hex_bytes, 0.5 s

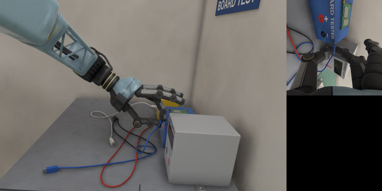R 69 270 647, 83 55 -8, 55 -83 -5, 1, tips 0 -13 175, 30 96 176, 0 11 177, -30 96 176. Camera 378, 2 29 96, 100 -7 0

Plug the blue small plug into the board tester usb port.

72C7D48AA65C568981FFF8008008008008008008008008008007F380F
